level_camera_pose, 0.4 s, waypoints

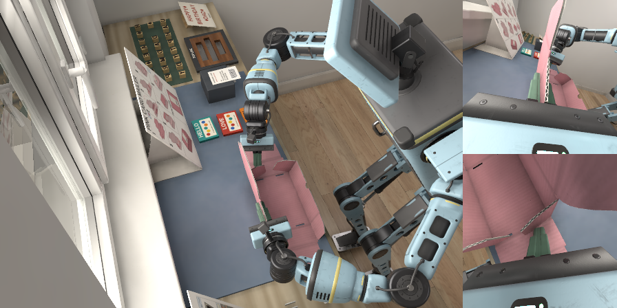R 36 1297 948, 0 82 -57, -100 1 0, 0. L 37 1180 727, -24 14 96, 96 -11 26, 2. Base. Camera 1326, -3 79 62, 100 4 0
R509824487500582443400501500000 L509795432476514596596489526002 B500500500

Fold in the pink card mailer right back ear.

R512824480481586452407500537000 L509795432475514596596489527000
